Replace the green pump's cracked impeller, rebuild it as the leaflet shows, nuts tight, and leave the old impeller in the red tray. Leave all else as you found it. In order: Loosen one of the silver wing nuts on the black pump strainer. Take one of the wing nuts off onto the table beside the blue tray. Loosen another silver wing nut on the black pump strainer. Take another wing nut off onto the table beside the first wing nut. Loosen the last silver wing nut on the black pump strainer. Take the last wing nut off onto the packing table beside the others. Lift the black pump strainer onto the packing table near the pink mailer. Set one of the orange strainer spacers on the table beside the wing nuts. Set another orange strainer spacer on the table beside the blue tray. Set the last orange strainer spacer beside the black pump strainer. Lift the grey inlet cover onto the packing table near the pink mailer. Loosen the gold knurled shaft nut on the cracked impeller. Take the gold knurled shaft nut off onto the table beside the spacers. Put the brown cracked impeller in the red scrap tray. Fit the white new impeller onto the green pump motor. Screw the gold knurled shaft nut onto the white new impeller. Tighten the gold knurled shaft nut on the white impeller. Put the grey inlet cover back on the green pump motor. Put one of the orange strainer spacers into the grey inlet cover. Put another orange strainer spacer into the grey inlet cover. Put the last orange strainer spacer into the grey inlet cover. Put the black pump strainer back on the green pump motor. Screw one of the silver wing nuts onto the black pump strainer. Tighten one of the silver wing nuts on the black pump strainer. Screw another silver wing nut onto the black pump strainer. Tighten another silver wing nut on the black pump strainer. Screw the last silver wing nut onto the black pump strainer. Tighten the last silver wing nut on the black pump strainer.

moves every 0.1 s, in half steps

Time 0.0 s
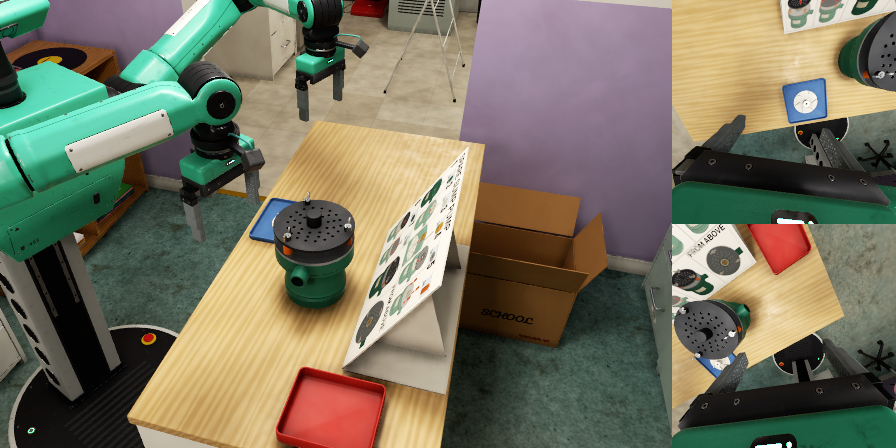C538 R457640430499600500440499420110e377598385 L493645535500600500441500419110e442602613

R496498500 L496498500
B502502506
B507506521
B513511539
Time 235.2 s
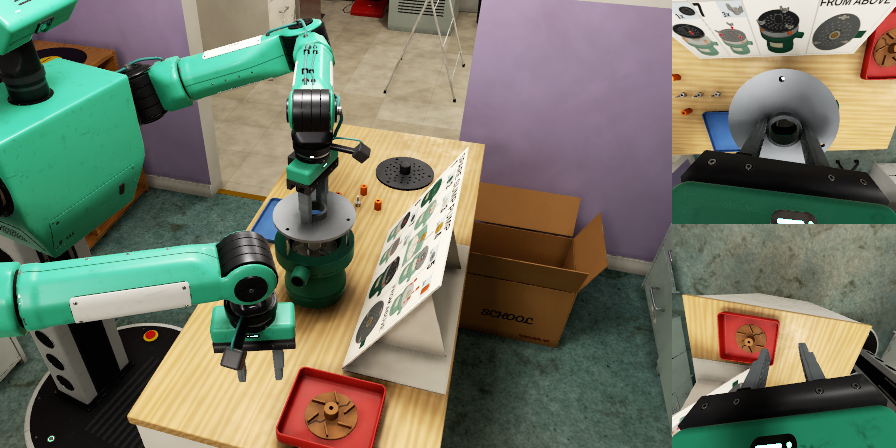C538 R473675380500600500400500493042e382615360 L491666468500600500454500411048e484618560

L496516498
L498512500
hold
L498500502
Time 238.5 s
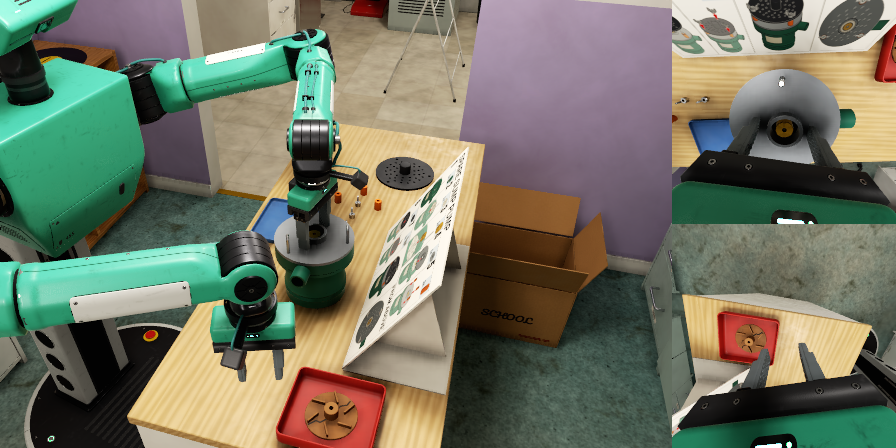C538 R473675380500600500400500493042e382615360 L491679468500600500454500411070e485624561

hold
hold
L496502500500500500500
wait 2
L496480500
L498458502
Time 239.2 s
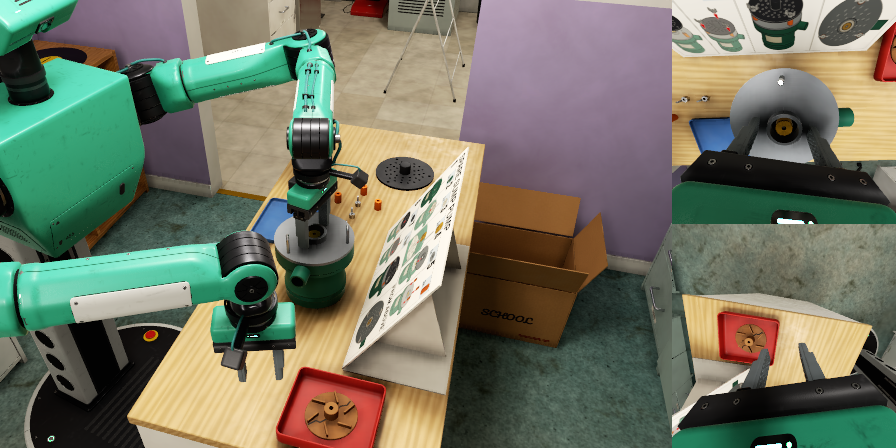C538 R473675380500600500400500493042e382615360 L491677468500600500454500411070e485624561

L500438508
L504436522500500500466
L512450544
L520472568e490492556
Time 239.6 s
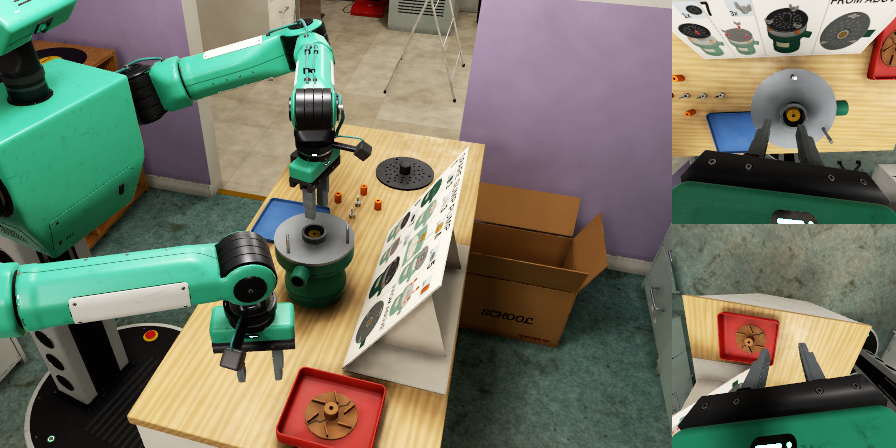C538 R473675380500600500400500493042e382615360 L493666474500600500454500411036e484620564

L529488596e486502580
L533496614e482514594
L535506622e477522602
L535514624e473526598
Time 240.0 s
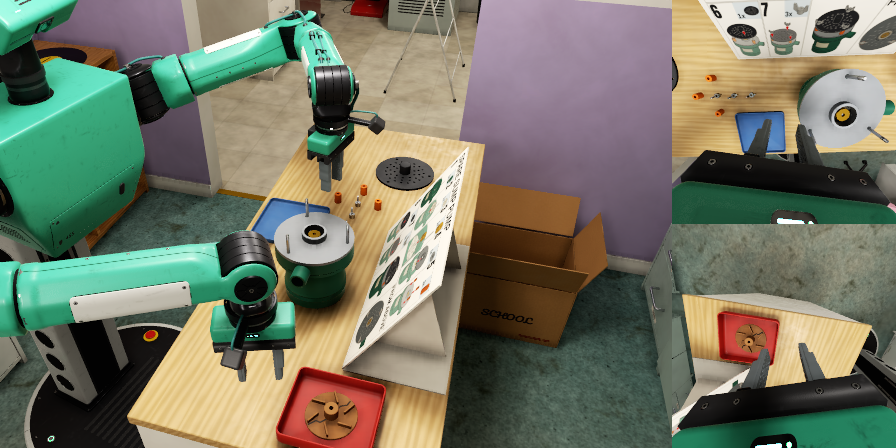C538 R473675380500600500400500493042e382615360 L500666497500600499454499411036e480622584

L535528620502498500500e468532594
L535542616e466536586
L533556610e464540580
L531564606e464538570
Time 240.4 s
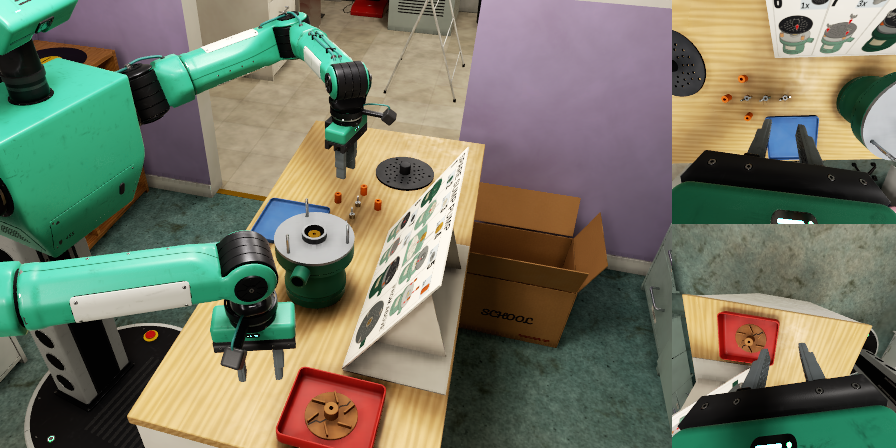C538 R473675380500600500400500493042e382615360 L508676521500600500455500411036e473629604

L529570604
L529570602
L529570600500498500500
L527570596
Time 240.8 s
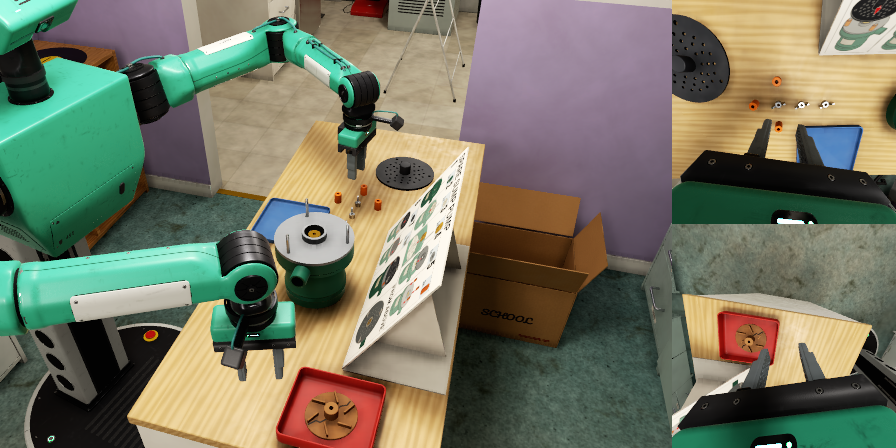C538 R473675380500600500400500493042e382615360 L515691542500600500455499410036e464637618

L524566586
L518560570
L510546544
L504532520
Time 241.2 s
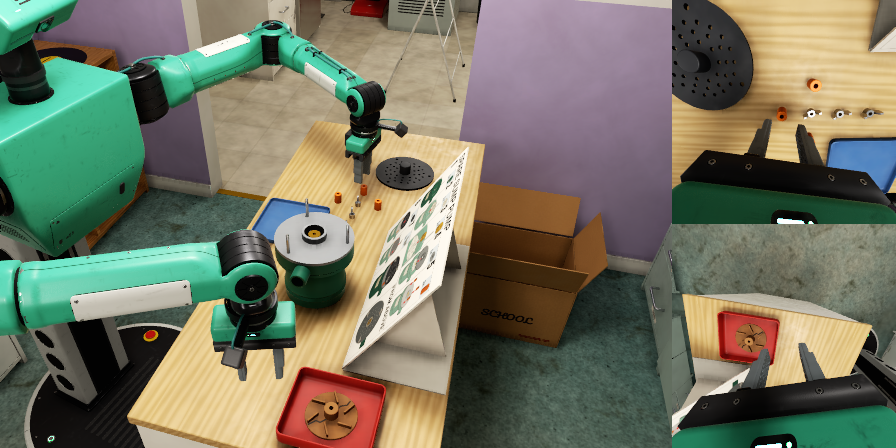C538 R473675381500600500400500493042e382615360 L519703555500600500456500410036e458642625

L500514506
hold
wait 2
L498498498
hold
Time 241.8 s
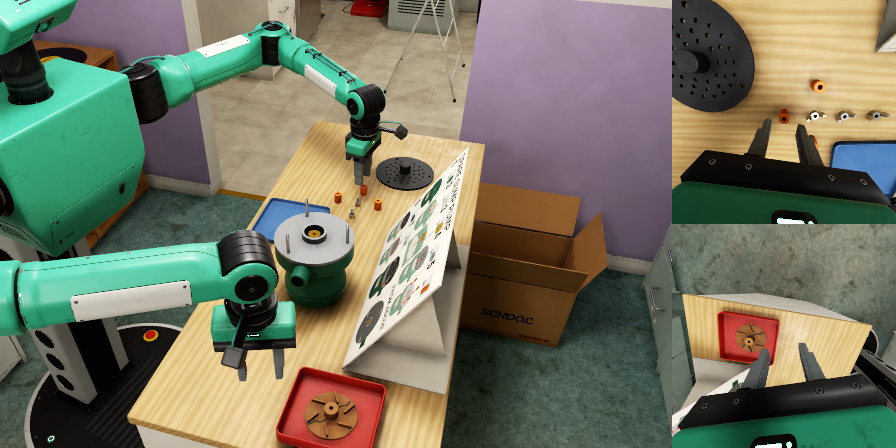C538 R473675381500600500400500493042e382615360 L519705555500600500456500410036e458642625

L498498496
L496498496
hold
hold
L498496498
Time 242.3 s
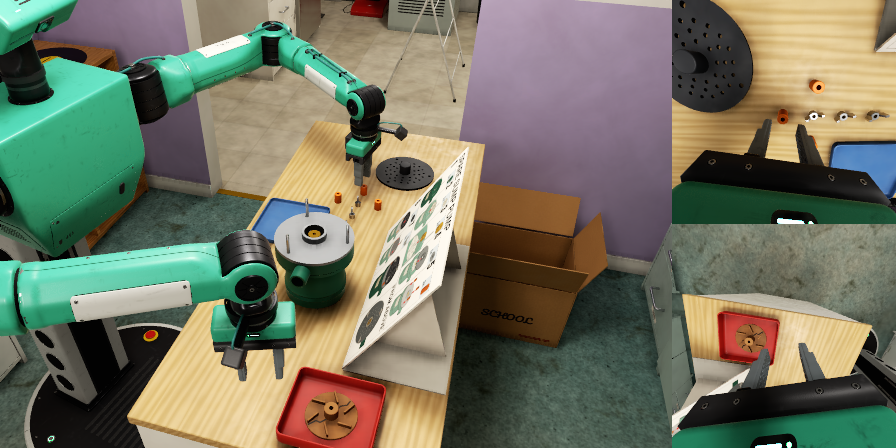C538 R473675380500600500400500493042e382615360 L519705555500600500456500410036e458642625

Le506494494
hold
hold
hold
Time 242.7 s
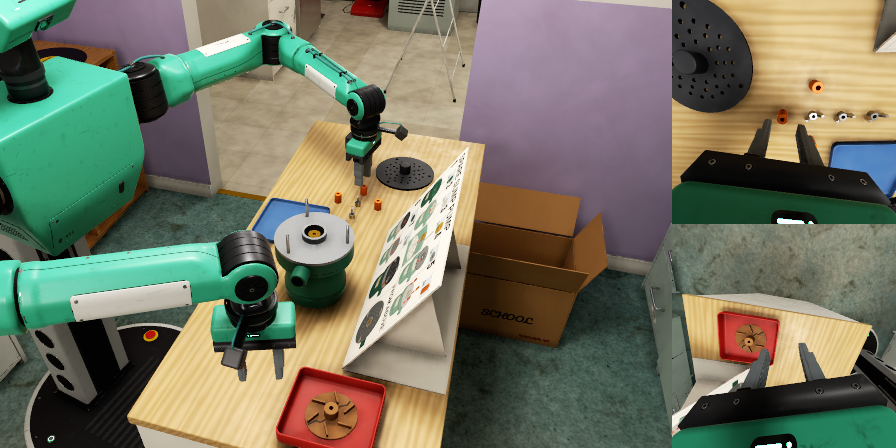C538 R473675380500600500400500493042e382614360 L519705554500600500456500410036e458642625

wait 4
L496496502
hold
hold
hold
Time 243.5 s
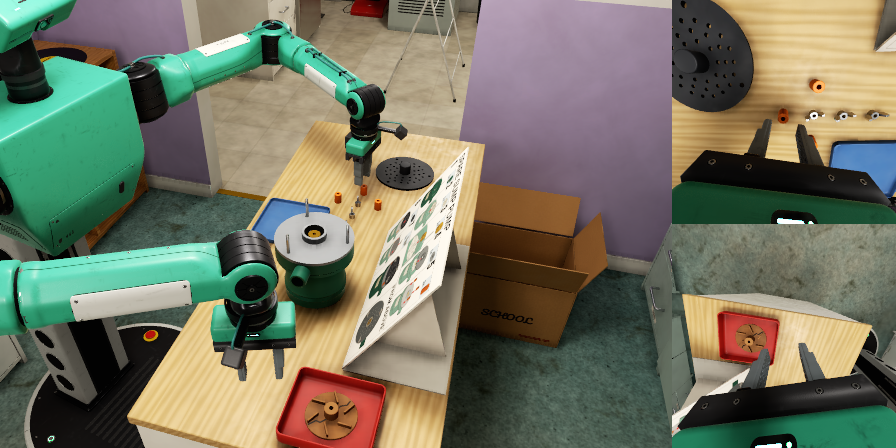C538 R473675381500600500400500493042e382614360 L519704555500600500456500410036e458642625

L502512500
L504526500
L504538500
L500540500500502500500
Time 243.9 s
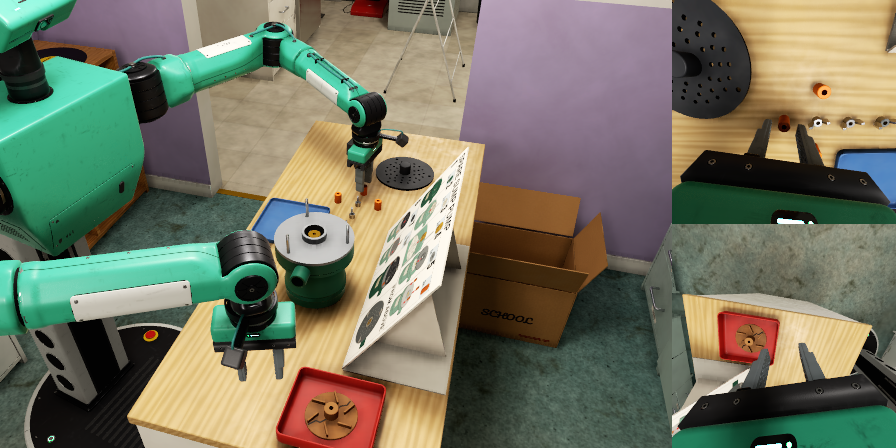C538 R473675380500600500400500493042e382614360 L520711555500600500456500410036e459643624

L498532500
L498520500
L498508500
hold
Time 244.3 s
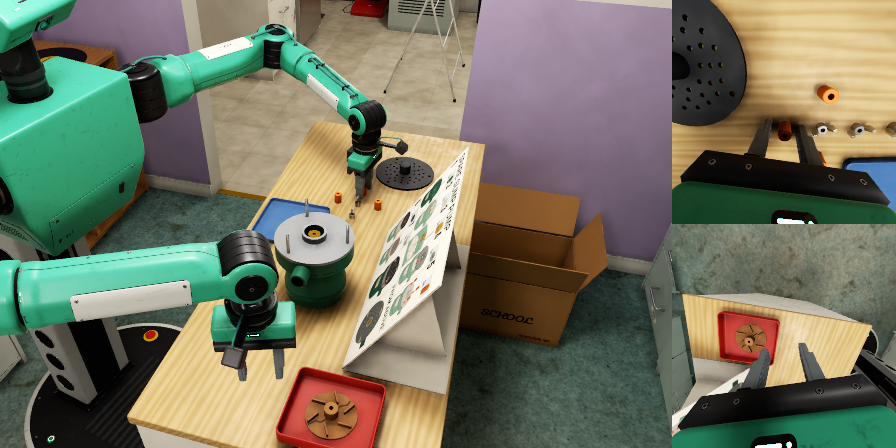C538 R473675381500600500400500493042e382614360 L520715555500600500455500411036e459644624

hold
L498496498500500500464
hold
hold
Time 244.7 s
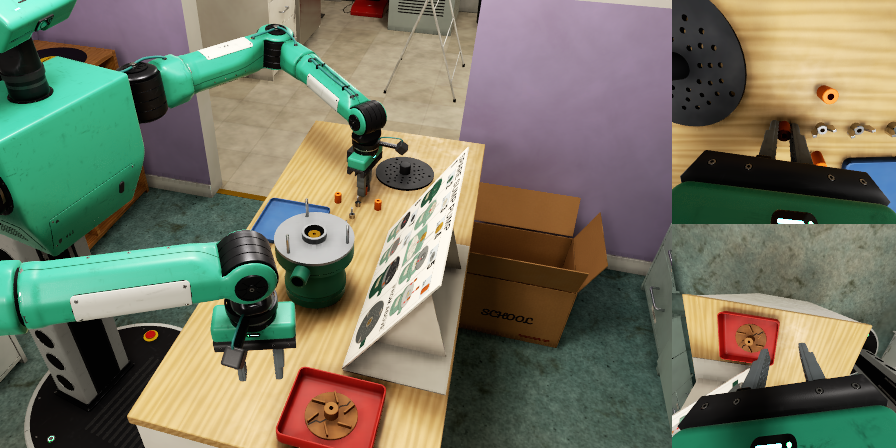C538 R473675380500600500400500493042e382614360 L520715555500600500455500411017e459644624

L496498500
hold
hold
hold
L498482498
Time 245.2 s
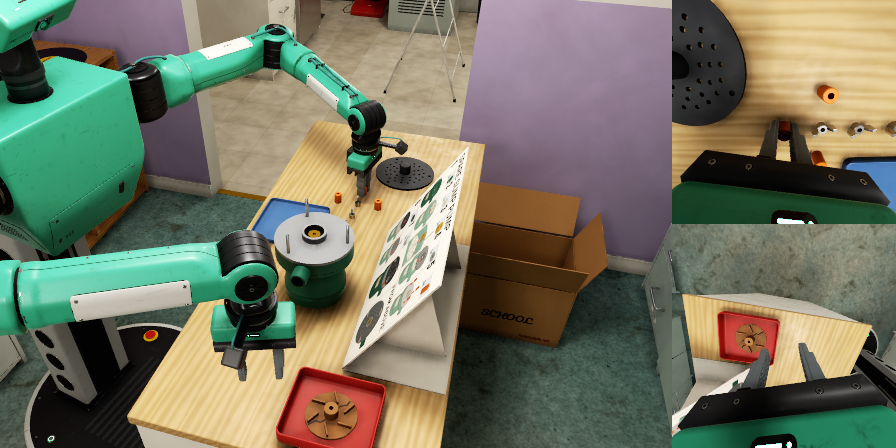C538 R473675380500600500400500493042e382614360 L520715555500600500455500411017e459644624

L498464494
L496442482e508484490
L494428464e518476480
L490418436
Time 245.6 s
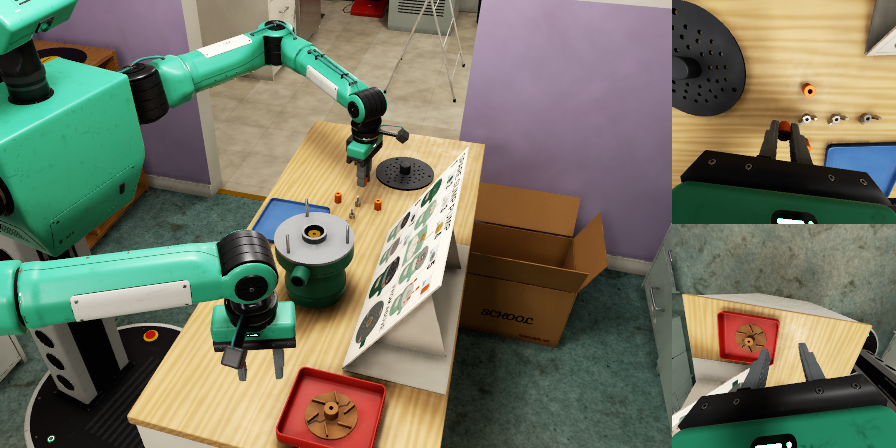C538 R473675381500600500400500493042e382615360 L519703550500600500455500411017e460641623

L488416412
L485416400
L483418396
L483418396e548460426
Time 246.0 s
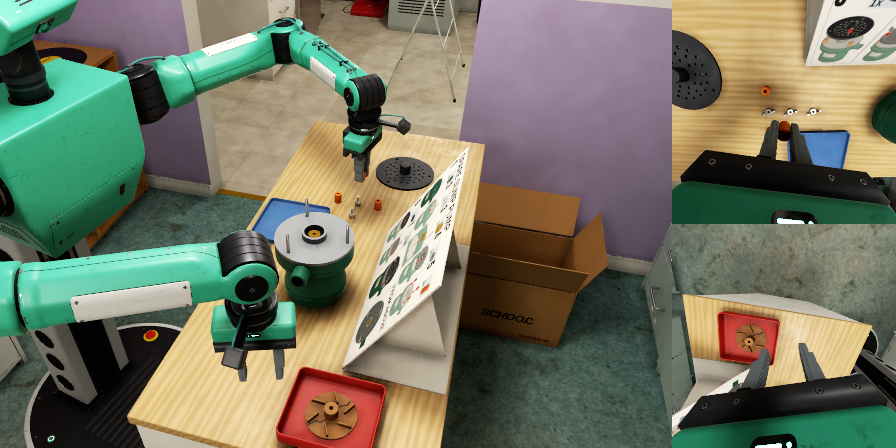C538 R473675380500600500400500493042e382615360 L516686529500600500455500411017e469635611

L483418396
L485418396
L483424392
L483432390
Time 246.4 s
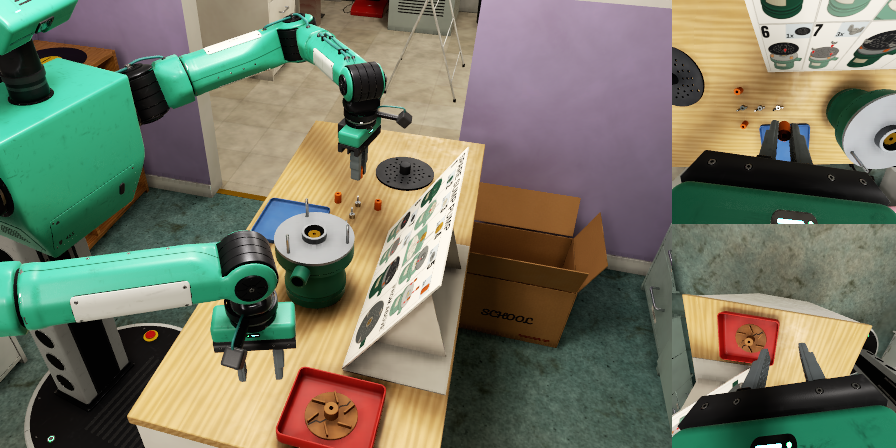C538 R473675380500600500400500493042e382615360 L513670508499600500455500411017e477627595

L481440384e531458396
L481452380
L481460376500498498500
L481472380
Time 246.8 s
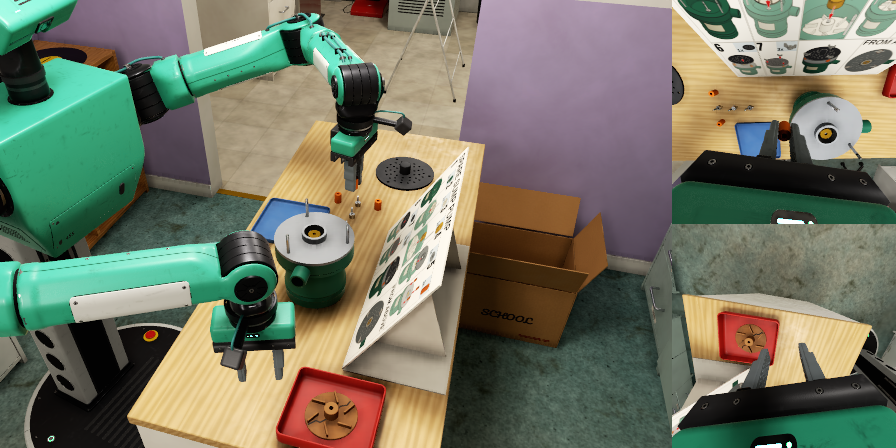C538 R473675380500600500400500493042e382615360 L510660482500600501455500410017e482619573

L483476386e509480390
L486484408e504484410
L488492434
L492506462
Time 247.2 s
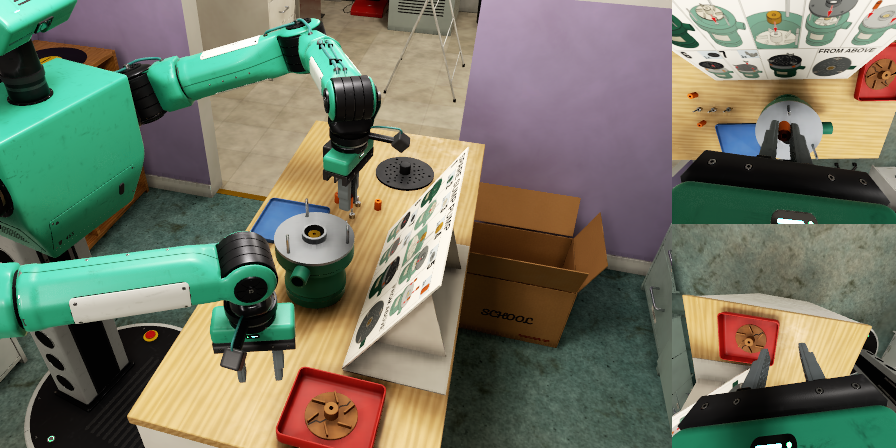C538 R473675380500600500400500493042e382615360 L507658464500600501455500411017e483616554

L496518484
L498514496
L498506500
hold
hold
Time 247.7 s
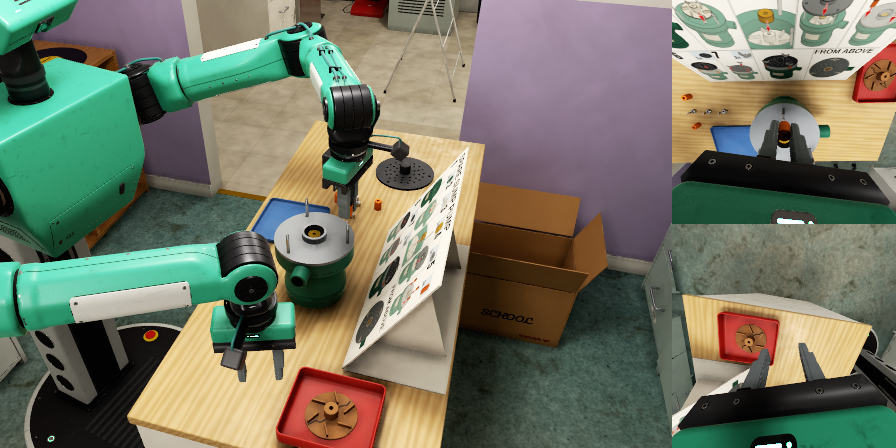C538 R473675380500600500400500493042e382615360 L507661463500600500455500410017e484617552

hold
hold
L500498504
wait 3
L498498502
hold
hold
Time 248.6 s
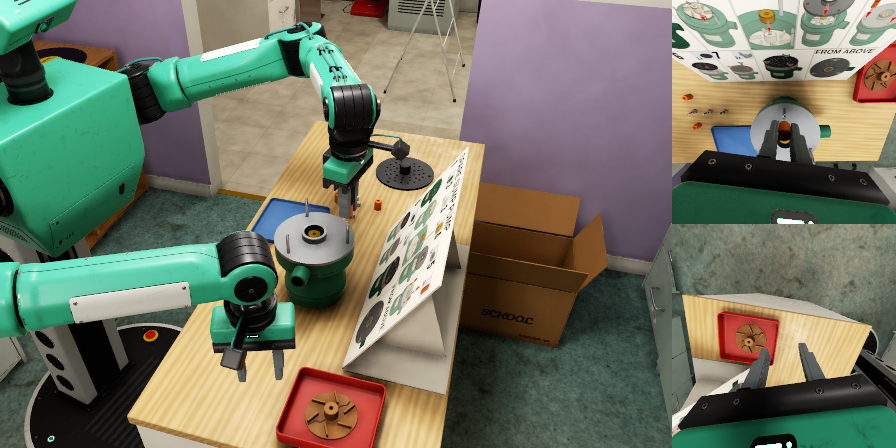C538 R473675380500600500400500493042e382615360 L507661463500600500455500410017e484617553

L498516502
L498532502498502500500
L498536502
L500526502
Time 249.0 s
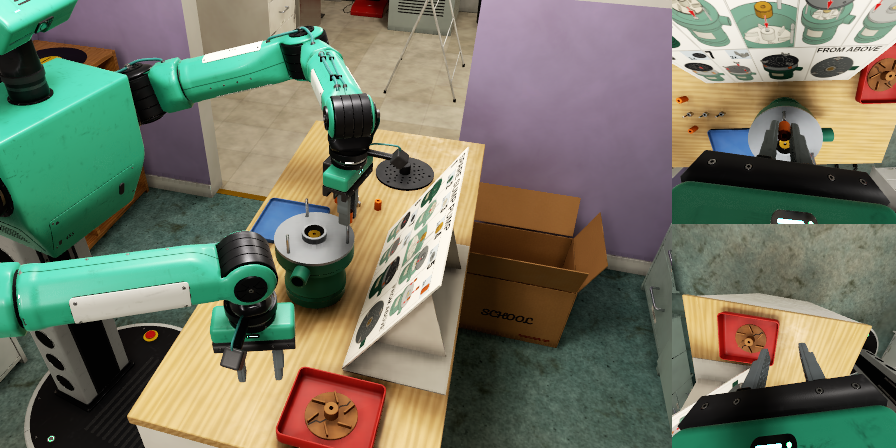C538 R473675380500600500400500493042e382615360 L507666463500600500455499411017e485620553

L498522502
L496516502
L496510502
L498502502
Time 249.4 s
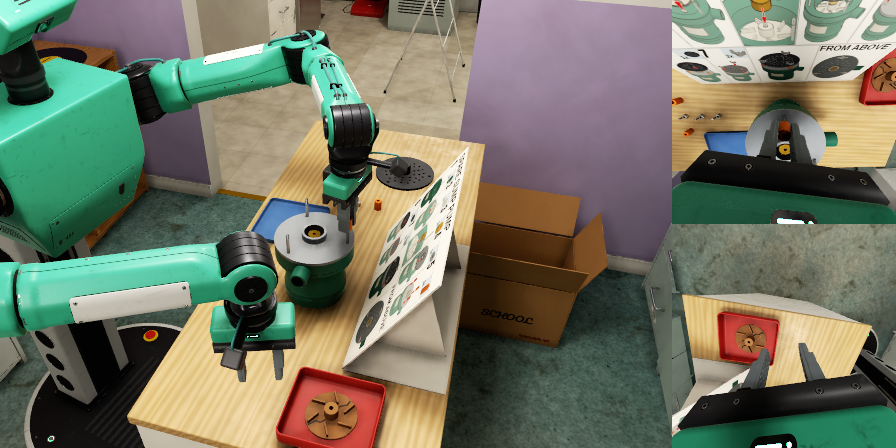C538 R473675380500600500400500493042e382615360 L507670464500600499455499411017e485622554

hold
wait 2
L500496500
L500496500500500498500
L498498500
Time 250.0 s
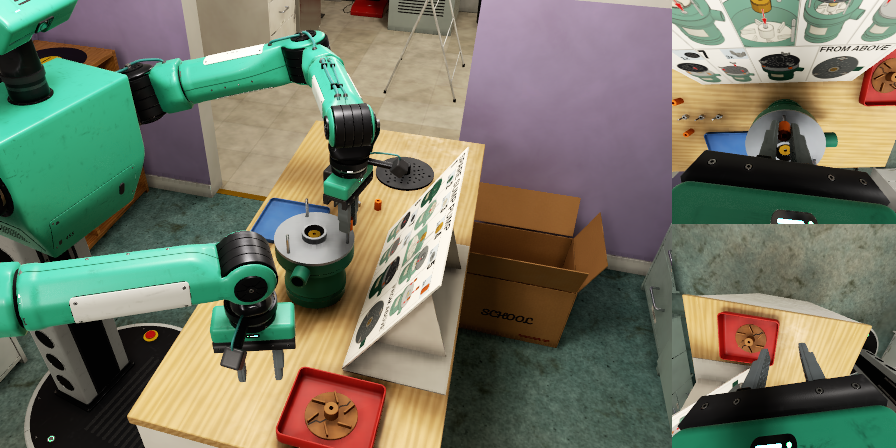C538 R473675380500600500400500493042e382615360 L508669463500600499455500411017e485622554

hold
hold
hold
L498502502e500498492
L498506502502500502500e500500492
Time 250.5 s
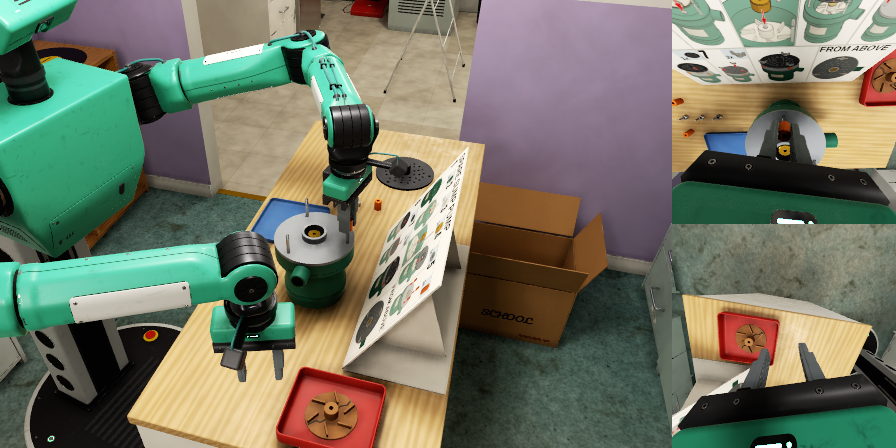C538 R473675380500600500400500493042e382615360 L507670463501600500455500411017e485622554

L498508502e502506490
L498510502e502508494
L498510502
L498510502
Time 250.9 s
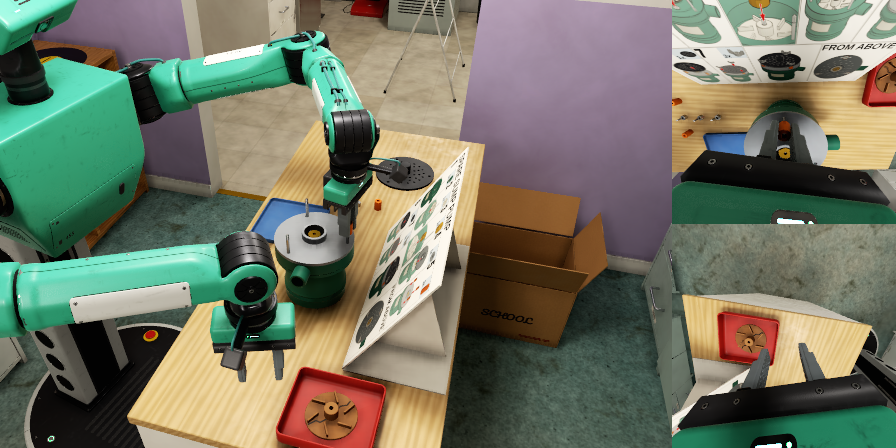C538 R473675380500600500400500493042e382615360 L507672463500600500455500411017e485622553

L498508502
L498508502
L498508502
L498510502
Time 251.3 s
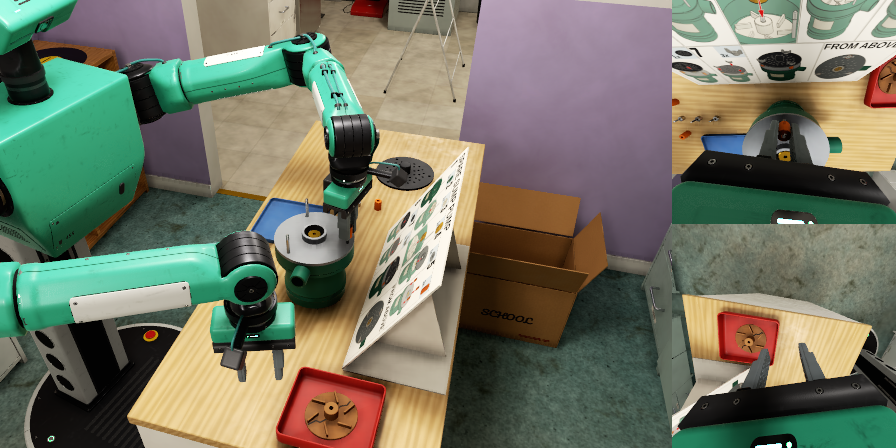C538 R473675380500600500400500493042e382615360 L507674463500600500455500411017e485624553

L498510502
L498508500
L498508500
L498508500
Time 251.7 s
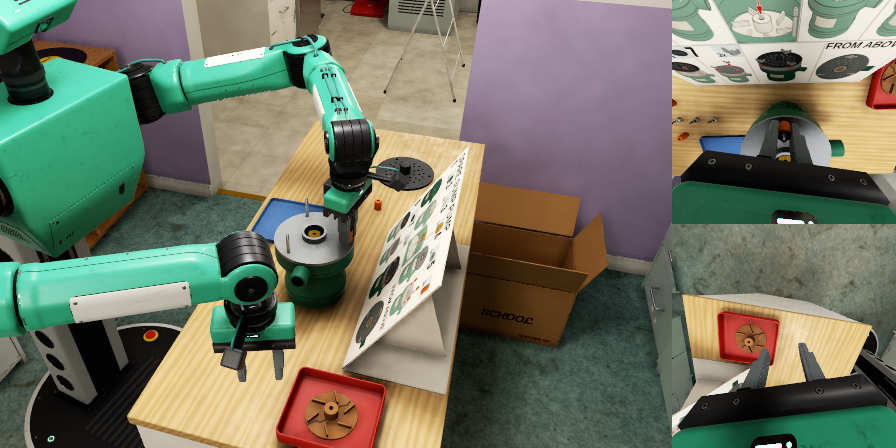C538 R473675380500600500400500493042e382615360 L508677463500600501455500411017e486625553

L496510502
L496508502
L498504502
hold
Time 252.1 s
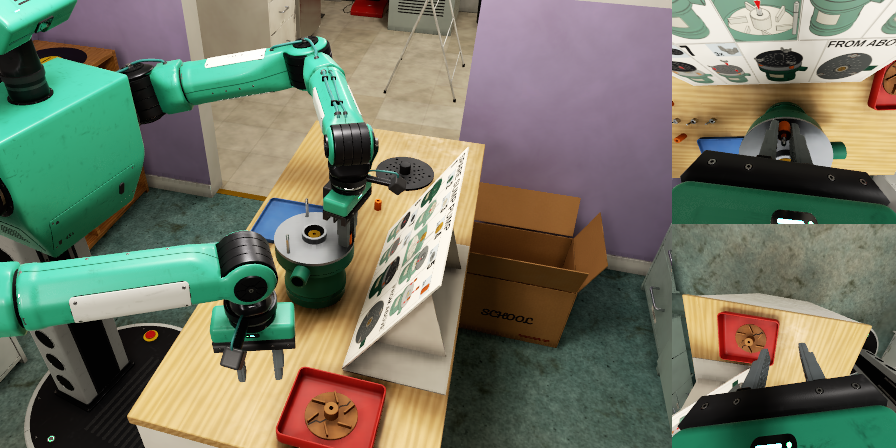C538 R473675380500600500400500493042e382615360 L507678463500600500455500411017e486626554

hold
L498502502500500500520
hold
hold
hold
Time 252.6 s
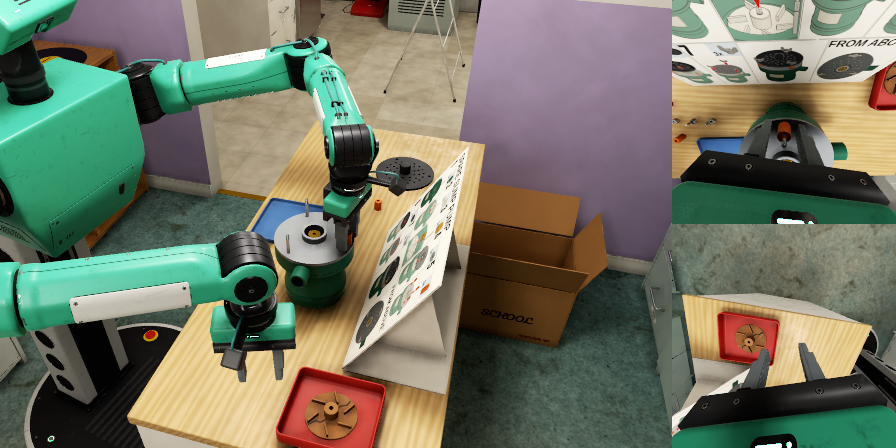C538 R473675380500600500400500493042e382615360 L507679464499600500455500411037e486626554

hold
hold
hold
L498476500
L498454500
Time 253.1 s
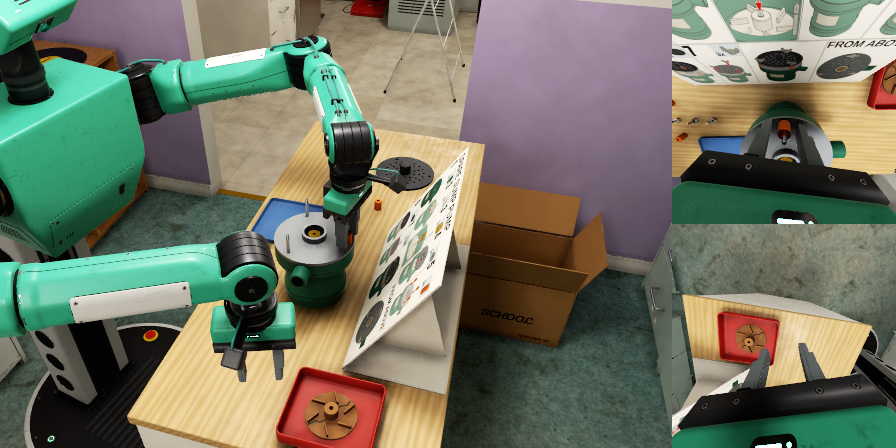C538 R473675380500600500400500493042e382615360 L507676463500600500455500411037e486625554

L498432502e492468494
L498428510e492466496
L498438524500498500500e492472514
L496462544500496500500
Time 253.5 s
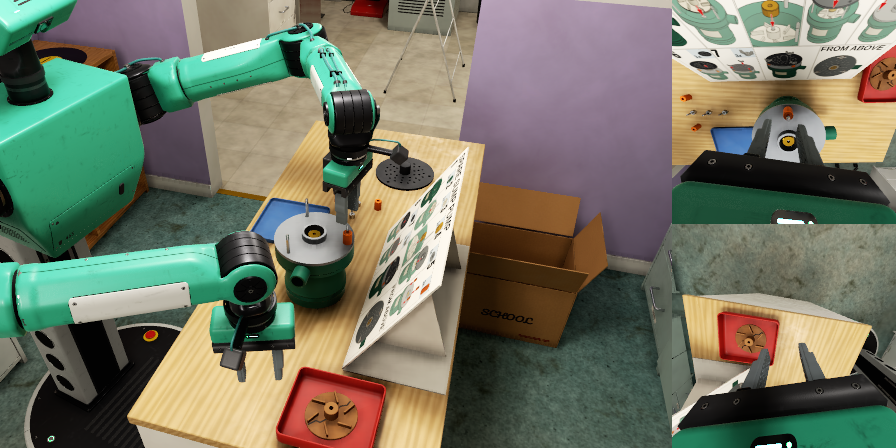C538 R473675380500600500400500493042e382615360 L507663466500600500455500411037e484619555

L494488574500494500500
L493502600500492500500
L491508620500490500500
L489512626500486500500e479516614
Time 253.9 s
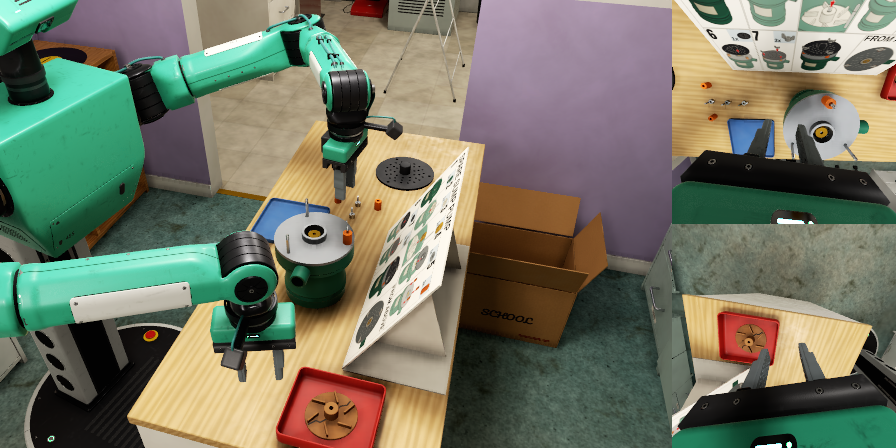C538 R473675380500600500400500493042e382615360 L506664487500600500461500408037e482620573

L489522628500484500500e471518614
L489536624500484500500
L491552618500482502500
L491564610502482502500
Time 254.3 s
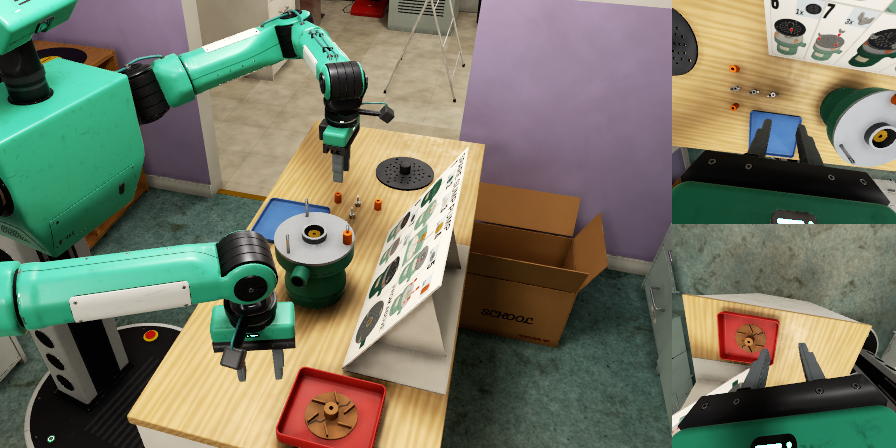C538 R473675380500600500400500493042e382615360 L504673513500600499473499404037e475626598

L491574606502482500500
L491580600500484500500
L491582598500486500500
L490580594500488500500e448530566
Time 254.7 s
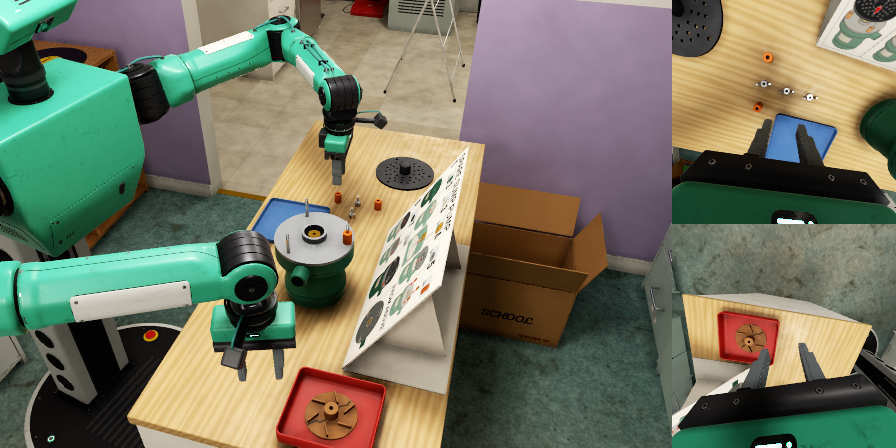C538 R473675380500600500400500493042e382615360 L503690534500600500484500401037e465636616

L490574582500490500500
L492566566500492500500
L494552540
L496536520502498500500
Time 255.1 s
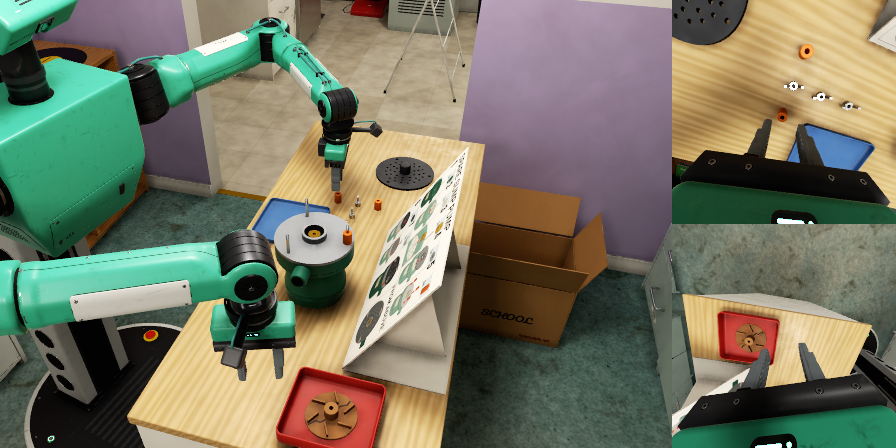C538 R473675381500600500400500493042e382615360 L502703546500600499489499401037e457641626

L498518506
hold
hold
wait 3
L496496496
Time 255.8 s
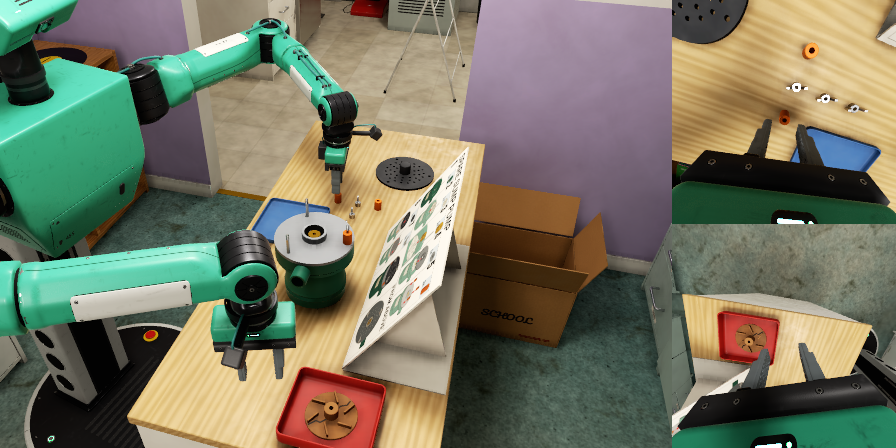C538 R473675380500600500400500493042e382615361 L502705546500600500489500401037e456641626

hold
hold
hold
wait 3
L500512500
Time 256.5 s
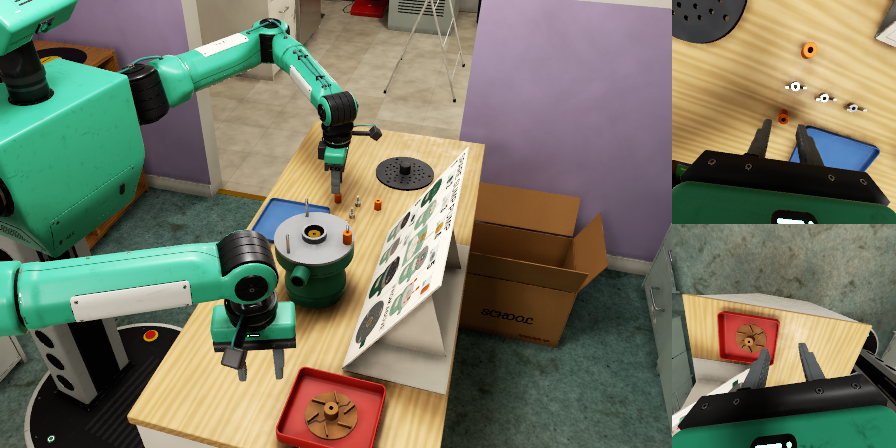C538 R473675380500600500400500493042e382615360 L502704546500600500489500401037e457641626

L502528500
L502538500
L500540502
L500530502
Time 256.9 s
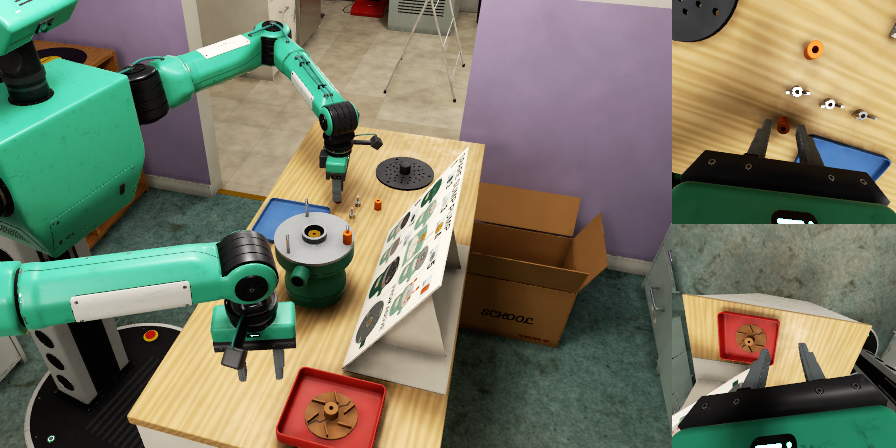C538 R473675380500600500400500493042e382615360 L503712546500600500489500401037e457643625

L498520500
L498508498
hold
hold
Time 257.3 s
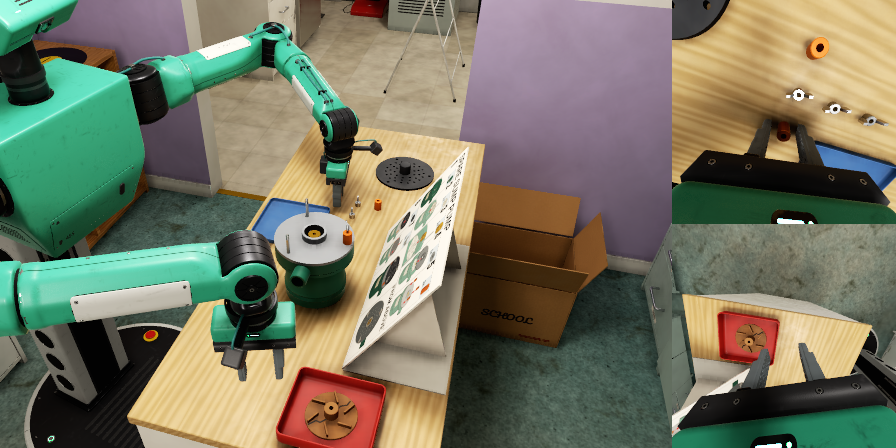C538 R473675380500600500400500493042e382615360 L503715546500600500489500401037e458643625

L498498500500500500464
hold
hold
hold
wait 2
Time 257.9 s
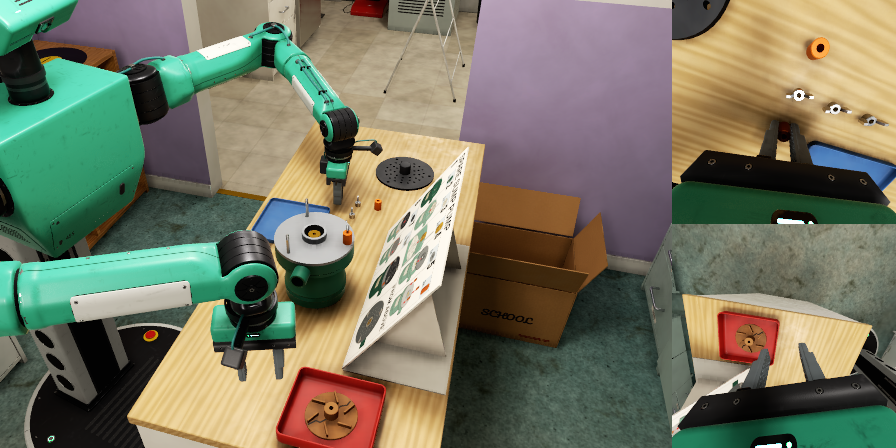C538 R473675380500600500400500493042e382615360 L503715546500600500489500401017e458643625

L496482498
L496462494
L494438484
L490422468e516478484
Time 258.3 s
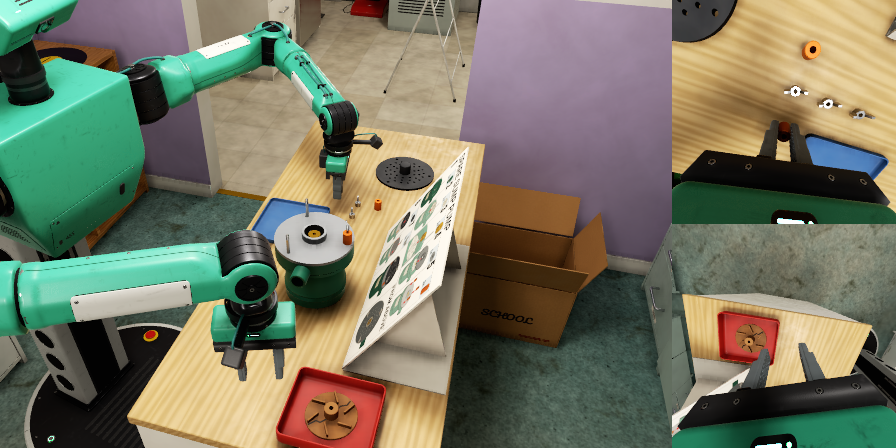C538 R473675381500600500400500493042e382615360 L503708545500600500489500401017e458642625

L484408444e530466468
L480402422500500500500
L476400412
L474400408
